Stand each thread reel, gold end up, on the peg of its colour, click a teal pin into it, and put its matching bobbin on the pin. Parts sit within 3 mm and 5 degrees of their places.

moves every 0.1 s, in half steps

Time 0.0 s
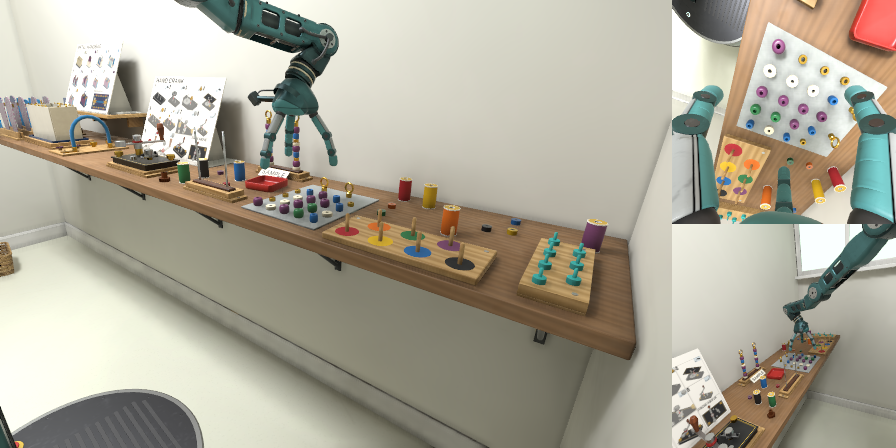C521 R479539452500600500567500575148t500416653i573542653m427542653e436458434

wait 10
R499500501t500506500i495497500m505497500
Rt500512500i490494500m510494500
R499500501t500511500i490494500m510494500
Rt500509500i491495500m509495500
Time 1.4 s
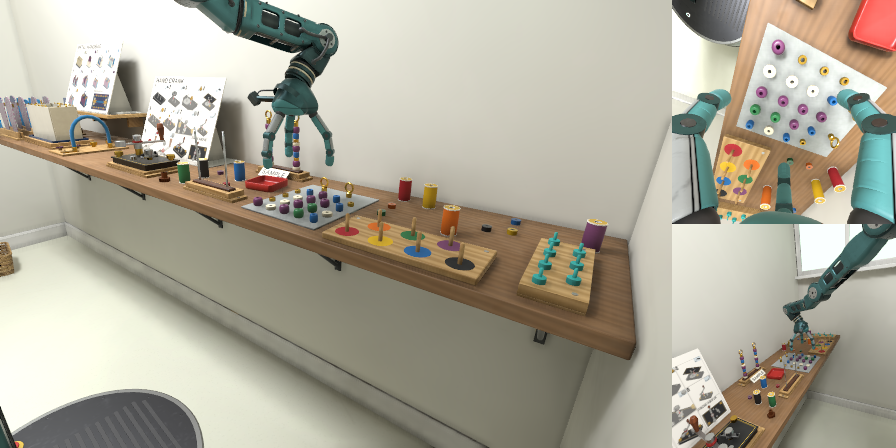C521 R478539452500600500567500575131t500426653i564537653m436537653e436458435

Rt500506500i491495500m509495500
Rt500505500i491495500m509495500
Rt500505500i491495500m509495500
Rt500507500i491495500m509495500
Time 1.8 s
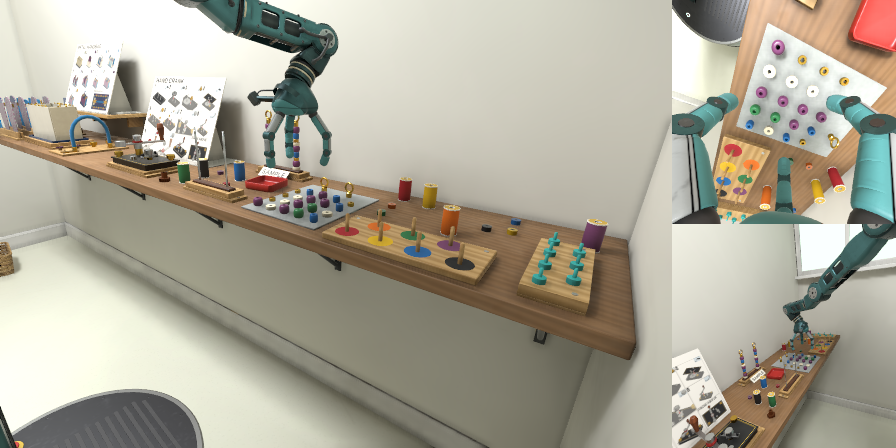C521 R478539452500600500567500575110t500434653i554531653m446531653e436458435

Rt500508500i491495500m509495500
Rt500508500i490494500m510494500
R500500503500498500500t500508500i490494500m510494500
R499500513503492500500t500508499i490494495m510494495
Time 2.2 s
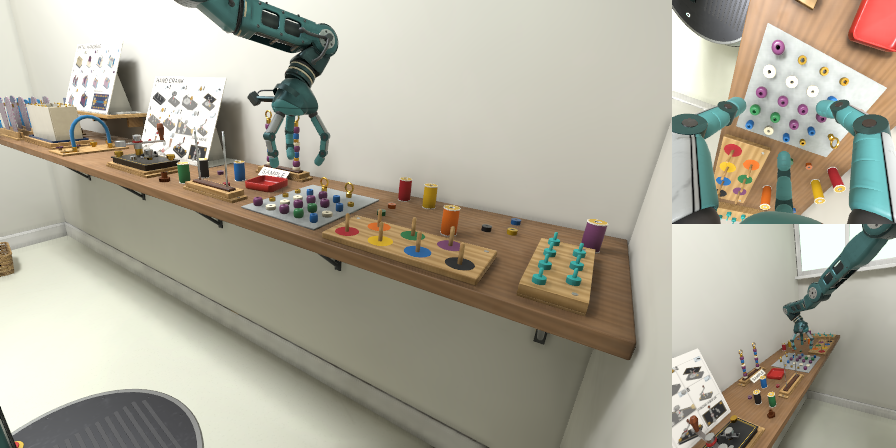C521 R478539452500600500566500575087t500443653i542525653m458525653e436458435

R495498528507482498500t500508500i490494490m510494490
R490498546511468497500t500508500i490494486m510494486
R485496563514456497500t500512495i490494488m510494488
R477492574514444497500t500512490i496498493m504498493
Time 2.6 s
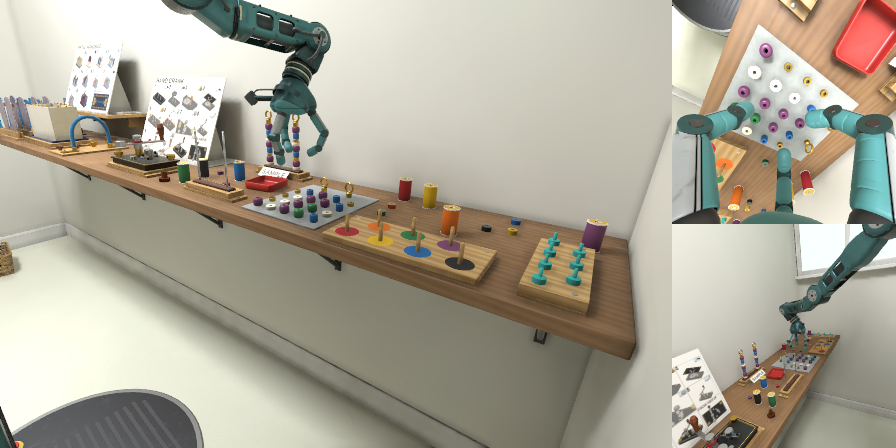C521 R477538461501600508548493587058t500454652i529517639m471517639e432461437

R467488584515434495500t500511487i497498497m503498497
R456486588515426495500t500511488m502499499
R443480587513418495500t500508498i495497498m505497498
R433474580508412494500t500508501i486492492m514492492
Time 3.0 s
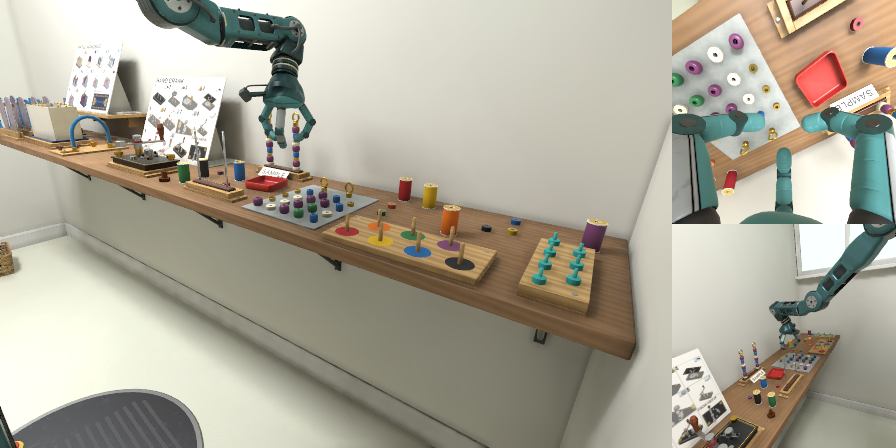C521 R468535480497598517496482598043t500469638i526515636m475515636e421467442

R424472569505410491500t500496503i499500500m500500501
R421468558503412491500t500499496m496502502
R421466543497414492500t500499496i507504504
R425466531493420490500
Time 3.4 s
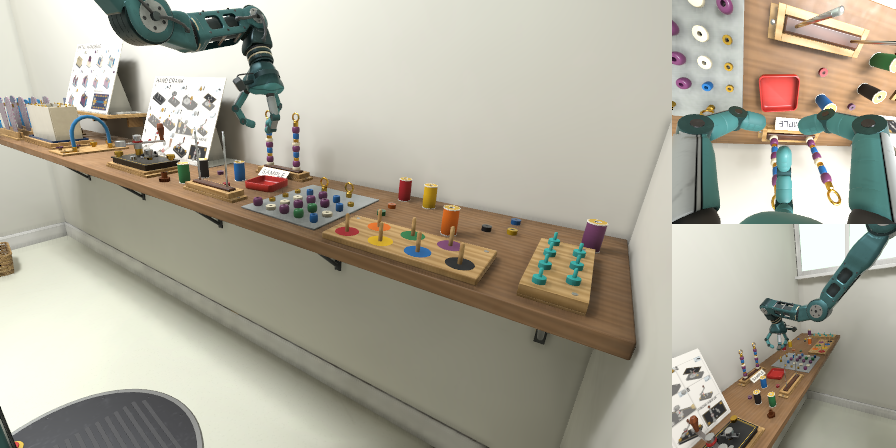C521 R451528493492599514436484575041t500469638i524514636m476514636e407475444

R431466518491426489500
R439468509491434489500
R451470503491444489500t500501500
R460474498491456489500
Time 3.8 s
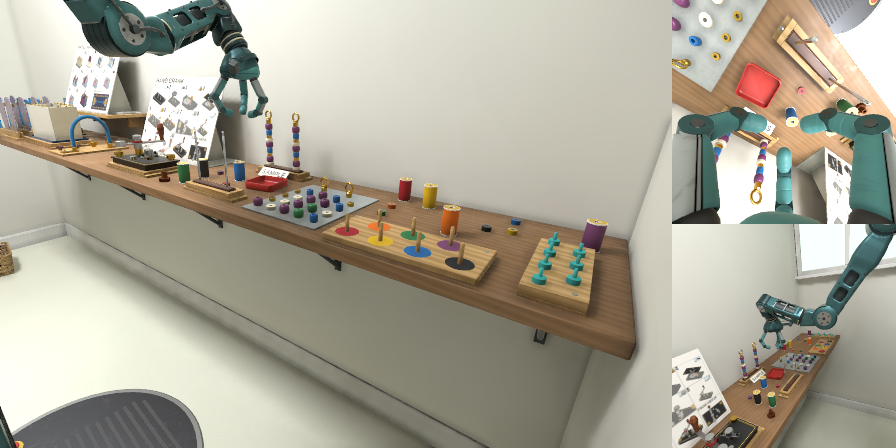C521 R438521495496600504407495536042t500470637i525514636m475515636e396480442

R473480497493468493500
R483488498496480496500
R493496499497490497500
hold
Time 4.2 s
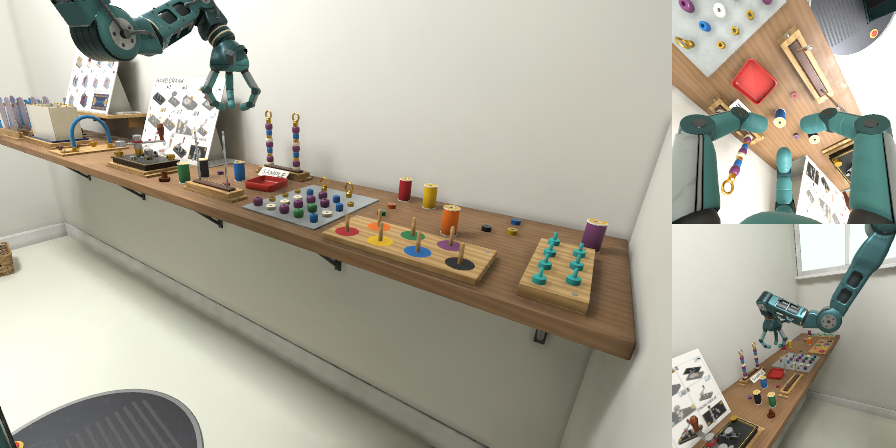C521 R434518494500600500402500520042t500471637i525514636m475515636e393482440

R500500500
hold
hold
B500500498
B500500491
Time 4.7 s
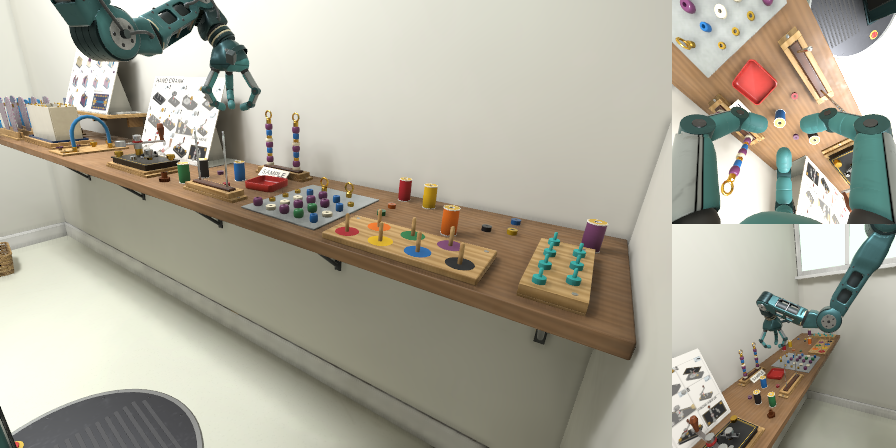C521 R434518494500600500402500520042t500471637i525514636m475515636e393482440

B500500480
R501500499 B500500469
B500500459
R503500497 B500500450
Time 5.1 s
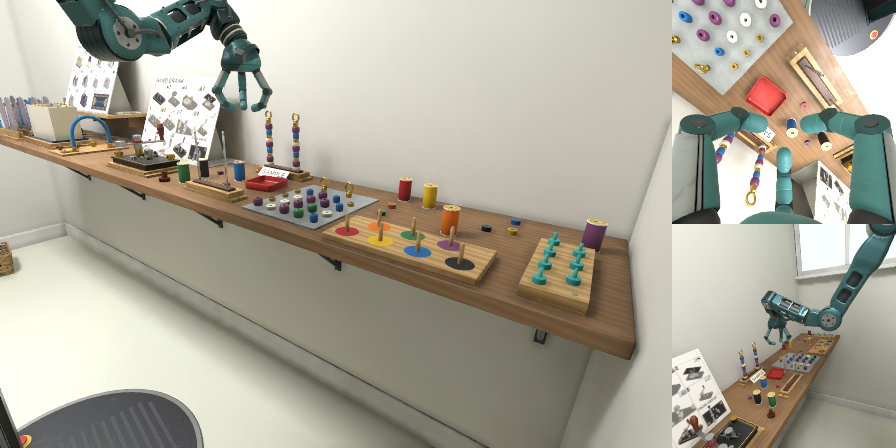C521 R445518486500600500405500530042t500471637i525514636m475515636e397482437

B500500442
B500500435
B500500429
B500500425
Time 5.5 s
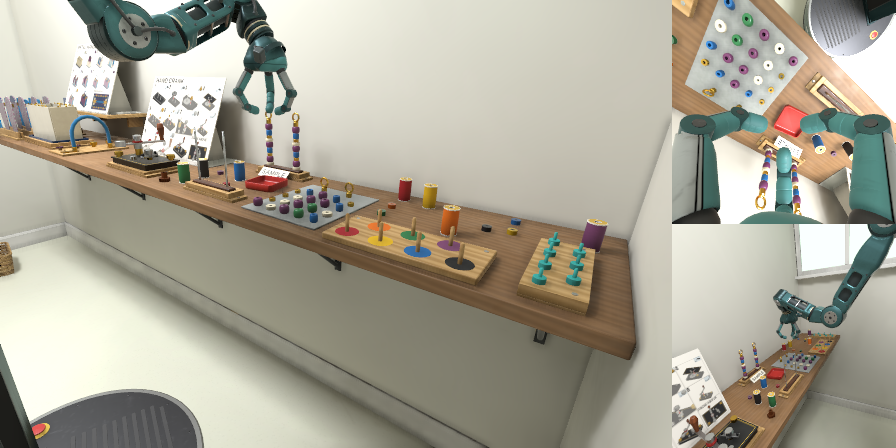C521 R463518468500600500412500548042t500471637i525514636m475515636e406482430

R501500498500502500500 B500500421
B500500419
B500500418
B500500419
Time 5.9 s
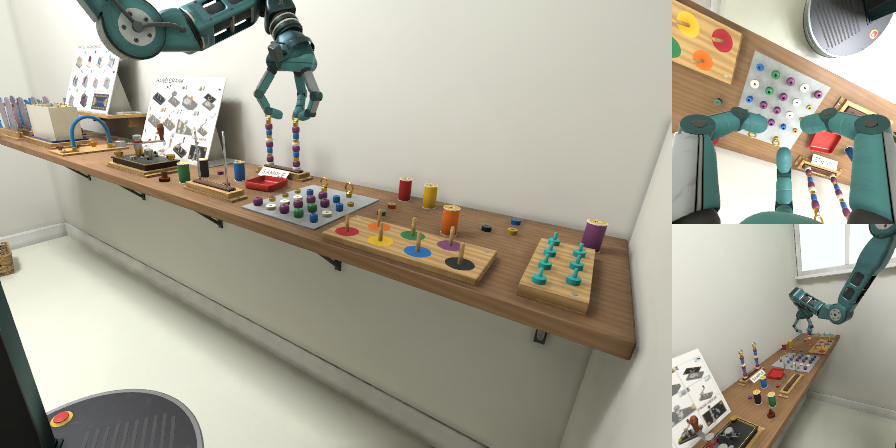C521 R480518442500600500427500568042t500471637i525514636m475515636e415482418

B500500420
B500500424
B500500429
B500500435
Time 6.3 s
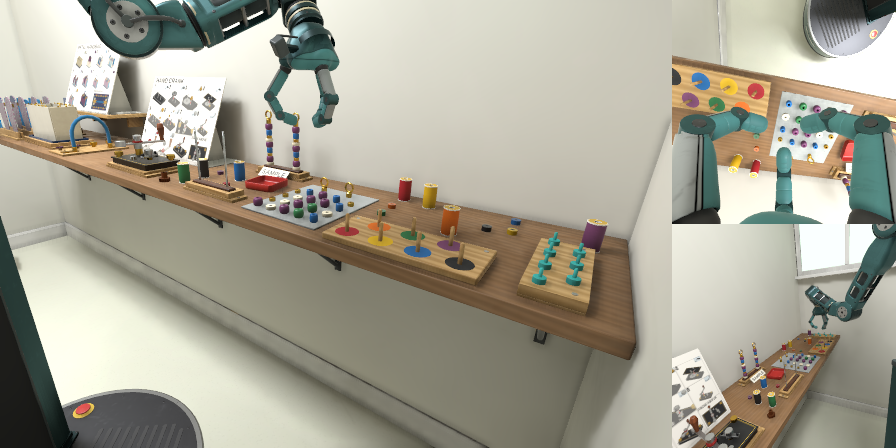C521 R489518414500600500444500583042t500471637i525514636m475515636e421482406

B500500442
B500500450
R500500502 B500500460
B500500469
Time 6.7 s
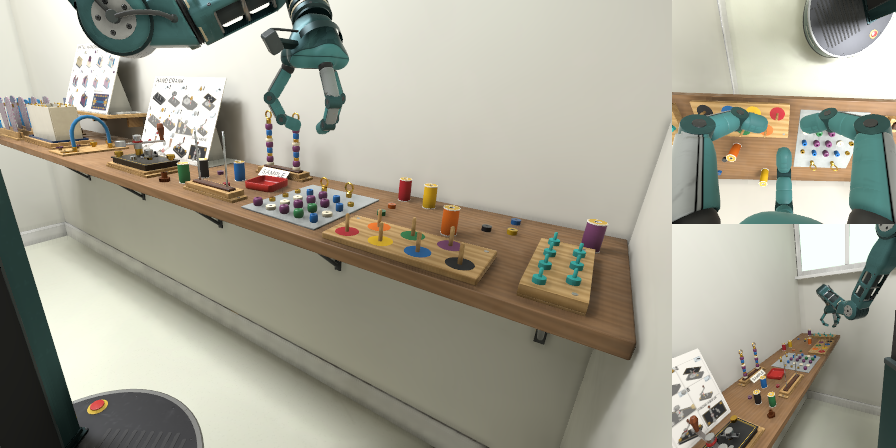C521 R492518397500600500456500590042t500471637i525514636m475515636e424482397

B500500480
R500498502500498500500 B500500490
R501498504 B503500498
B510500502
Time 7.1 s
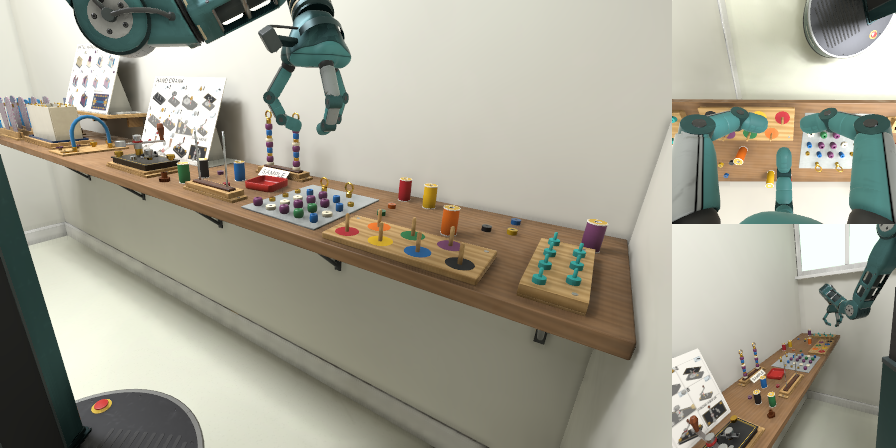C521 R493518393500600500457500591042t500471637i525514636m475515636e425482394

B520500503
R504504499 B530500504
B539500505
B547500507
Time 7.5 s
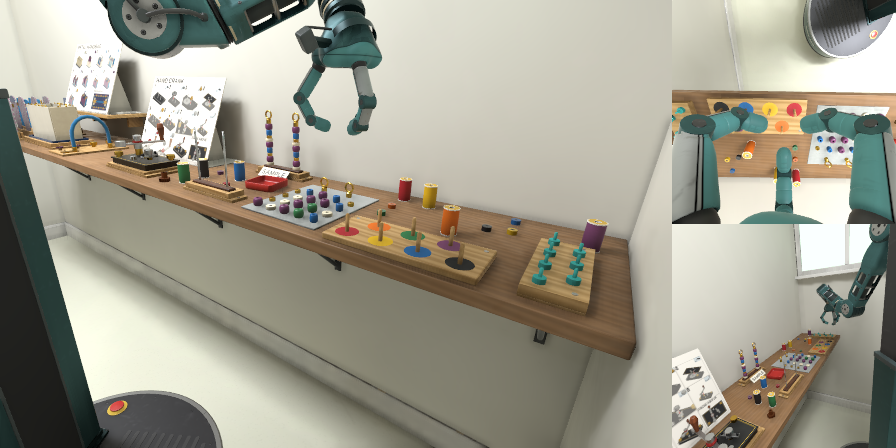C521 R506518394500600500456500590042t500471637i525514636m475515636e436482394

B553500507
B559501508
B564501509
B568501508
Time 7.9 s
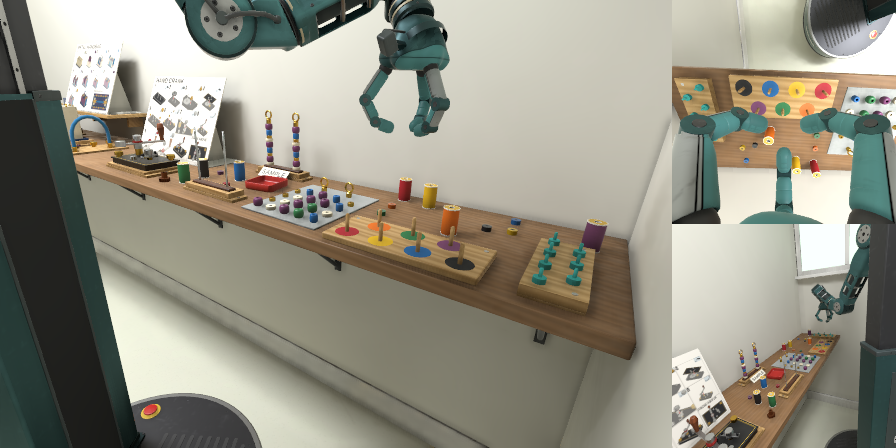C521 R532518396500600500454500589042t500471637i525514636m475515636e460482394

B570500507
B571500507
B570501509
B568501510
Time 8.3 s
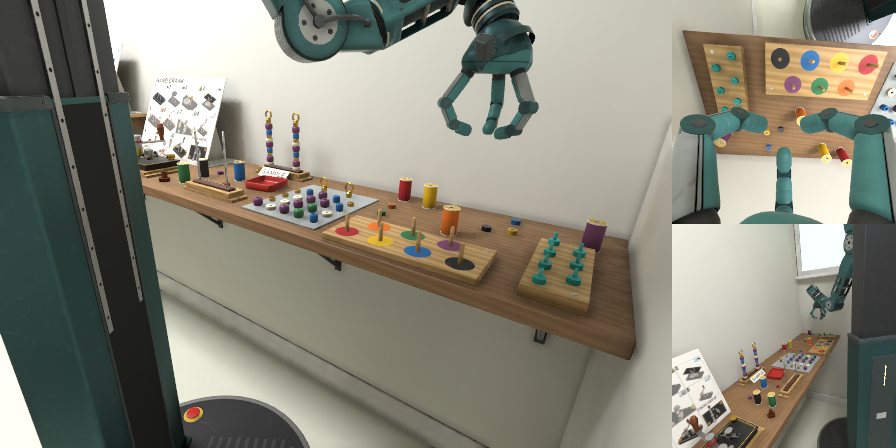C521 R559518397500600500452500588042t500471637i525514636m475515636e490482394

B565501507
B560500506
B554500506
B547500506
